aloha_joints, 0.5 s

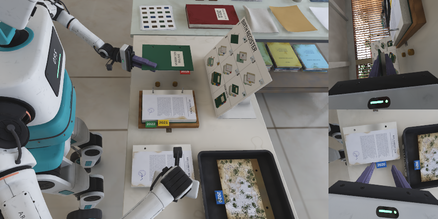R joints 45 65 -47 104 -98 82 -35, 456 -317 871, 11 23 -97, 91 -40 0, 64. L joints -12 65 -32 109 -129 -28 -93, 471 241 896, 84 -55 -1, -1 0 -100, 16. Torso joints 370. Base. Camera 346 -534 1656, 14 56 -81, 98 -18 5
[-0.217, 1.140, -0.553, 1.904, -2.253, -0.495, -1.621, 0.12, 0.789, 1.136, -0.826, 1.811, -1.715, 1.436, -0.614, 0.50, 0.370, 0.000, 0.000, 0.000]

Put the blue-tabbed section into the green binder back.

[-0.219, 1.137, -0.552, 1.902, -2.259, -0.503, -1.630, 0.00, 0.793, 1.097, -0.851, 1.729, -1.679, 1.466, -0.933, 0.50, 0.370, 0.000, 0.000, 0.000]
